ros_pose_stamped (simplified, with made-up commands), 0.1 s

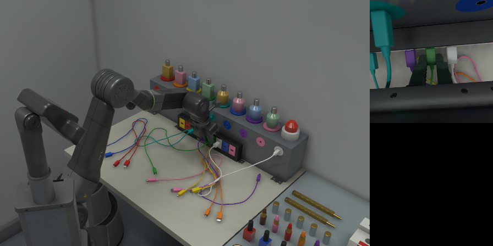R 383 -561 56, 23 -31 -92, -81 -58 0, 15. Base. Camera -969 -167 1068, 81 -18 -55, -20 -98 2
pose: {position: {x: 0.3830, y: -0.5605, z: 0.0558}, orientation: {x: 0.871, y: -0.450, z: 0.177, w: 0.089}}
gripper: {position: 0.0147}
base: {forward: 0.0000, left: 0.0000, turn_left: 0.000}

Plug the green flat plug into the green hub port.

pose: {position: {x: 0.3828, y: -0.5605, z: 0.0558}, orientation: {x: 0.871, y: -0.450, z: 0.178, w: 0.090}}
gripper: {position: 0.0268}
